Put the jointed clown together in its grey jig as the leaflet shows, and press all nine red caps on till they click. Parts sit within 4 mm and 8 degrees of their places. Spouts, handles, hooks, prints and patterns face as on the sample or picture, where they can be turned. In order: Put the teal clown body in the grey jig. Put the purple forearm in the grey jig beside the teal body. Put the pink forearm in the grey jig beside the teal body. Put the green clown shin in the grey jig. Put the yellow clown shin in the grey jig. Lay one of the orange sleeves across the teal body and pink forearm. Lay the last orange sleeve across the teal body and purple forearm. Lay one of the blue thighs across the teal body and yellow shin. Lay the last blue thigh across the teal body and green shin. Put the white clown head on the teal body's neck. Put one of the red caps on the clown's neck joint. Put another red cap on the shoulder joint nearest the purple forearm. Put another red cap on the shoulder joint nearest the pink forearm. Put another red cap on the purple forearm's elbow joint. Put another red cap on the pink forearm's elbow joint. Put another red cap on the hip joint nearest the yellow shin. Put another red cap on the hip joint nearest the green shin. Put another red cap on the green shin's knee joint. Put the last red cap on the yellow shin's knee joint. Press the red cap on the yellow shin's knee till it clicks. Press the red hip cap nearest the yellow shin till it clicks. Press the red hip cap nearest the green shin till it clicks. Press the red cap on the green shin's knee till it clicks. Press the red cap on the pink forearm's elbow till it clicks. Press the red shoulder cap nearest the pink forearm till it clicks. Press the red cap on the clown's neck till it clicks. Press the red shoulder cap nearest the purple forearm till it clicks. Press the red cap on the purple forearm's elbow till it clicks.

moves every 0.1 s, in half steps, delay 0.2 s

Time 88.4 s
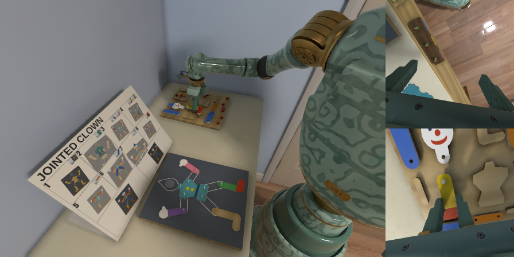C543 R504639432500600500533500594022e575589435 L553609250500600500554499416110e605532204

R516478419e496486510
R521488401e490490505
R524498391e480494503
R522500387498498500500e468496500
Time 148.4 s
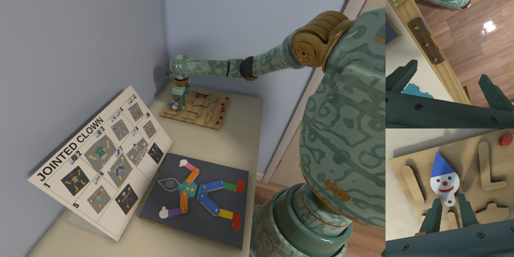C543 R487645439500600500532500595029e558589433 L553609250500600500554500416110e605532204

hold
R502498500500500500497
R502498500500500500496
R500500500500500500497
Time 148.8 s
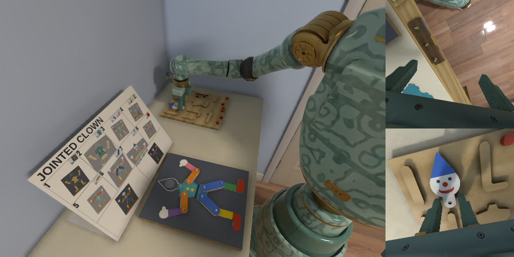C543 R487646439500600500532500595028e558589432 L553609250500600500554500416110e605532204

hold
R500498500500500500497
hold
R502498500500500500497
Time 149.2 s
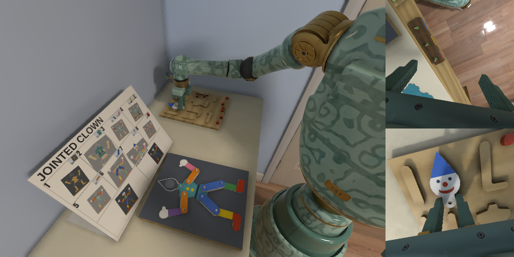C543 R487646439500600500532500595020e558589432 L553609250500600500554499416110e605532204

hold
R500500500
R500500500500500500496
R500500500500500500508
hold
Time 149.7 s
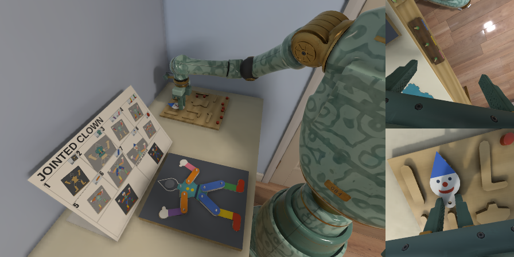C543 R487646439500600500532500595020e558589432 L553609250500600500554500416110e605532204

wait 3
R500492500
R502482500
R502472500
R502464496e502492506
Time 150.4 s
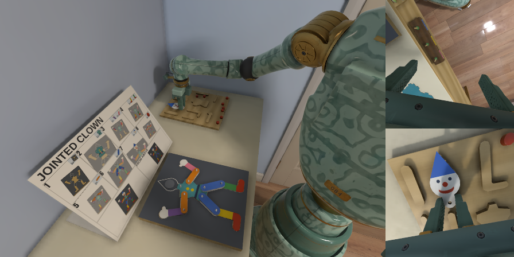C543 R487645439500600500532500595020e558589432 L553609250500600500554499416110e605532204

R507462486
R511462471
R519468445
R526478421
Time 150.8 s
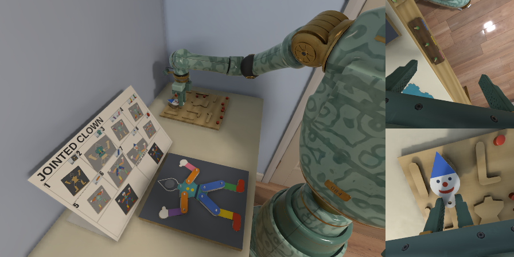C543 R487638438500600500532500595020e559587434 L553609250500600500554499416110e605532204

R533490404498498500500
R535498394e510502501
R534500390498498498500e496500498
R528500391e482496499
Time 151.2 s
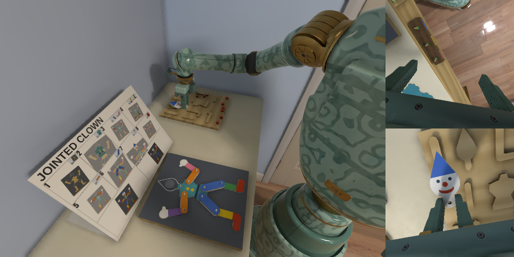C543 R492633423499600501531499595020e563585436 L553609250500600500554499416110e604532204

R522500391498498498500e468494496
R518502389498496498500e456494492
R512500388e443494483
R506500390e433496475
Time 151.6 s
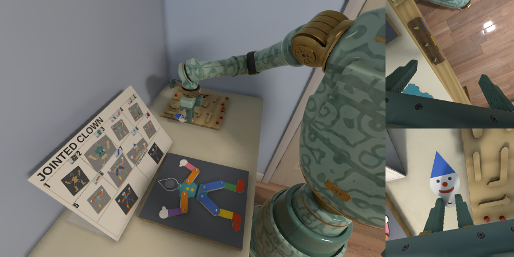C543 R498633400500600501530499595020e560585436 L553609250500600500554499416110e604532204

R500498388498498500500e428504462
R494498388e427514446
R488500389e431526430
R482500389498498500500e438532417
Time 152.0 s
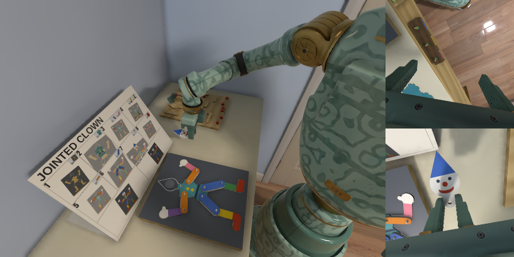C543 R500633376501600501528499596020e546584431 L553609250500600500554499416110e604532204

R478500389e443534407
R474498389e449532401
R473502395498498500500e459528400
R475506409
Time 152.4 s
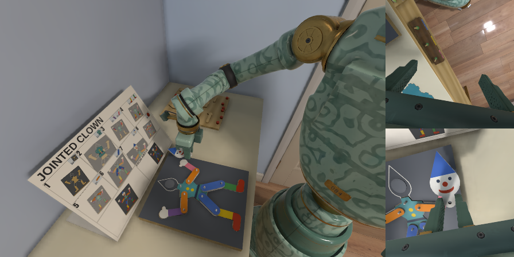C543 R496634353501600501527499596020e532590414 L553609250500600499554499416110e604532204

R481514433
R488518455
R493520478
R498520492
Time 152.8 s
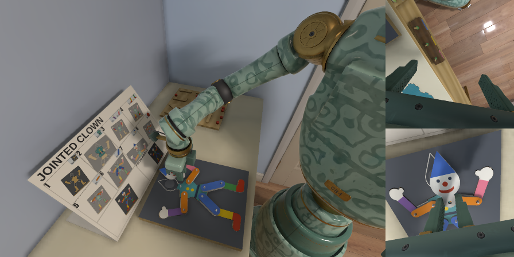C543 R491635334502600500526499597020e525595395 L553609250500600500554499416110e604532204

R500516500
R500510500
R500504500
hold
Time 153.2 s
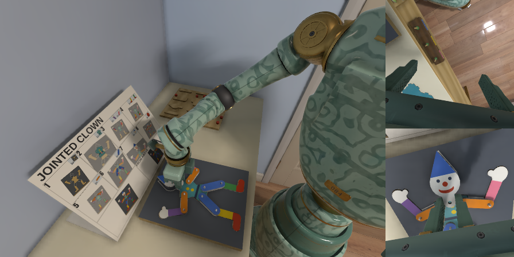C543 R490639331501600500526500597020e526597392 L553609250500600500554499416110e605532204

hold
R500502500
R502504500
R502506500
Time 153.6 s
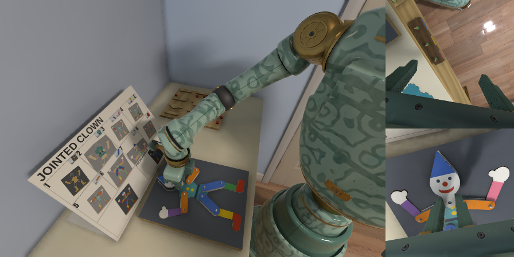C543 R490640331501600500526500597020e527598392 L553609250500600500554500416110e605532204

R500506500
R500508500
R502510500
R502510500
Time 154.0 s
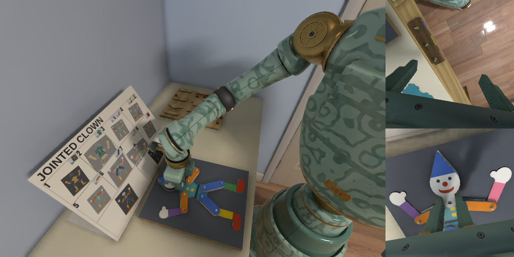C543 R490642330501600500526500597020e527598391 L553609250500600500554500416110e605532204

R500510500
R500508500
R502506500
R502504500
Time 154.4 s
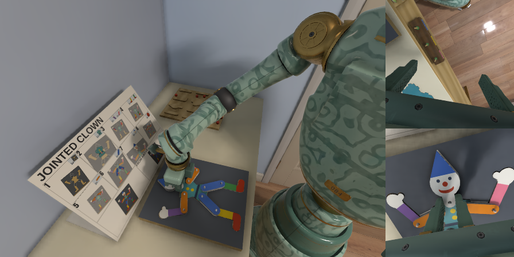C543 R490644330501600500526500597020e528599391 L553609250500600500554500416110e605532204

hold
hold
R500500502500500500510
R500500502500498500507e504506496
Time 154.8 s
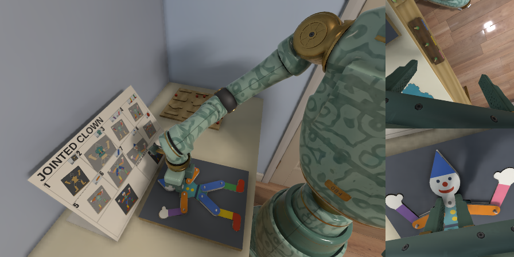C543 R490644330501600500526500597020e529599391 L553609250500600500554500416110e605532204

hold
R502500500500500500500
R500496500
R500490500
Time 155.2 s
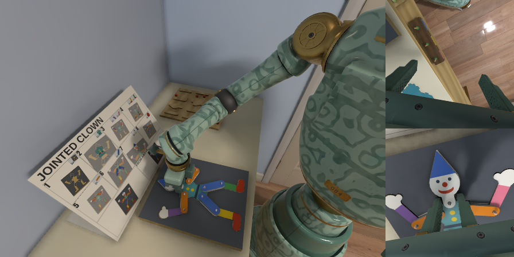C543 R490645331501600500525500597027e529600391 L553609250500600500554500416110e605532204

R500484500
R502478500
R506472508
R511470519
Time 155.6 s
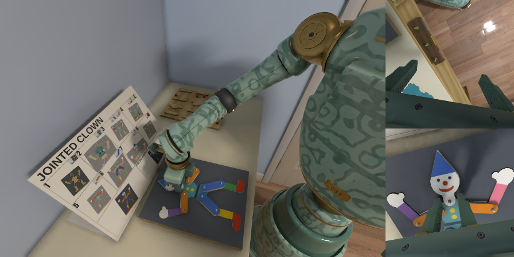C543 R490642331501600500525500597027e528599391 L553609250500600500554500416110e605532204

R518474539500502500497
R529482562500502500496
R540488580e530482586
R545494592500502500500e543478594
